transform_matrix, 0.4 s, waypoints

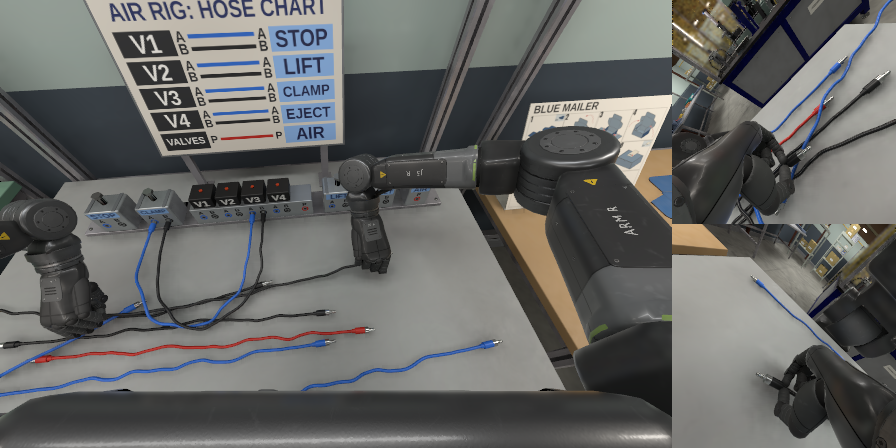R 346 -87 878, 0 0 -100, -97 -25 0, 0, tips 17 38 106, 19 54 107, 6 44 68, -9 40 61, -21 40 55. L 213 481 893, 0 -9 -100, 100 6 0, 0, tips 17 -35 106, 19 -53 108, 6 -44 71, -10 -41 63, -22 -39 57. Base. Head 0 54. Camera 70 3 1426, 58 0 -82, 0 -100 0
right matrix: 0.254 -0.967 0.001 0.346 -0.967 -0.254 0.005 -0.087 -0.004 -0.002 -1.000 0.878; gripper: 0.000; thumb: 0.017 0.038 0.106; index: 0.019 0.054 0.107; middle: 0.006 0.044 0.068; ring: -0.009 0.040 0.061; little: -0.021 0.040 0.055
left matrix: -0.060 0.998 0.005 0.213 0.994 0.060 -0.089 0.481 -0.089 -0.001 -0.996 0.893; gripper: 0.000; thumb: 0.017 -0.035 0.106; index: 0.019 -0.053 0.108; middle: 0.006 -0.044 0.071; ring: -0.010 -0.041 0.063; little: -0.022 -0.039 0.057
base: 0.000 0.000 0.000
head: -0.001 0.944

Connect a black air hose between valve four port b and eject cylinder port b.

right matrix: 0.254 -0.967 0.001 0.346 -0.967 -0.254 0.003 -0.086 -0.003 -0.002 -1.000 0.914; thumb: 0.021 0.060 0.090; index: 0.024 0.033 0.092; middle: 0.006 0.044 0.065; ring: -0.009 0.041 0.057; little: -0.021 0.040 0.052
left matrix: -0.060 0.998 0.003 0.212 0.994 0.060 -0.089 0.480 -0.089 -0.002 -0.996 0.929; thumb: 0.019 -0.043 0.102; index: 0.021 -0.044 0.103; middle: 0.006 -0.044 0.070; ring: -0.010 -0.041 0.062; little: -0.022 -0.039 0.056
head: -0.003 0.943
